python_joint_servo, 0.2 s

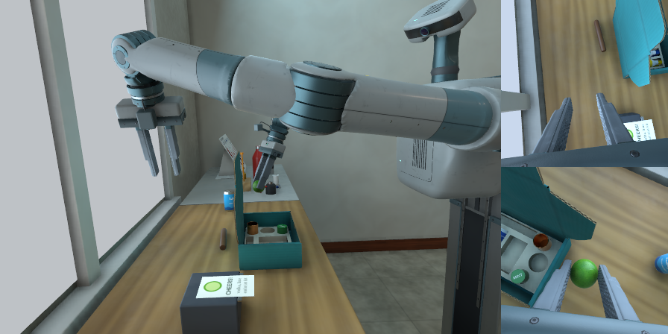R joints 106 56 -107 129 -107 66 59, 574 -232 979, 40 15 -90, 32 -95 -2, 44. L joints 98 22 -74 46 -78 99 -61, 785 172 1126, 0 -37 -93, -100 0 0, 40. Torso joints 686. Base. Camera 571 852 1248, 3 -98 -18, -100 -2 -5
right.servo_j([1.842, 0.974, -1.867, 2.248, -1.866, 1.154, 1.025])
right.gripper.move(0.044)
left.servo_j([1.706, 0.382, -1.287, 0.808, -1.362, 1.723, -1.069])
left.gripper.move(0.040)
torso.move(0.686)
base.move(0.000, 0.000, 0.000)

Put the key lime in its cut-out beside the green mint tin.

right.servo_j([1.787, 0.739, -1.865, 2.392, -2.151, 1.391, 1.617])
right.gripper.move(0.041)
left.servo_j([1.706, 0.384, -1.287, 0.810, -1.362, 1.722, -1.068])
